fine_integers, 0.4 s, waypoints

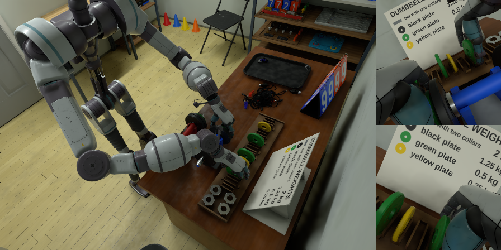R 771 6 68, 1 14 -99, 100 -2 0, 66, tips 22 -2 154, 21 116 155, 9 54 93. L 613 163 92, 0 -13 -99, -100 -1 0, 58, tips 21 -4 153, 21 -108 155, 9 -56 79. Base. Camera 990 -550 1090, -42 50 -75, 82 56 -9
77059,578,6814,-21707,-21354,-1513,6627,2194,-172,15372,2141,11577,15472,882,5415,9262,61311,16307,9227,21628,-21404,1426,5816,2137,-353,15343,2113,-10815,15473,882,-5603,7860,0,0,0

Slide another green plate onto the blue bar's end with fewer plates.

76964,622,6703,-21761,-21257,-1597,6084,2112,241,15372,2147,11200,15471,883,5420,9217,61282,16132,9248,21607,-21405,1426,6005,2151,-272,15348,2122,-10999,15466,885,-5514,7854,20,-12,-8
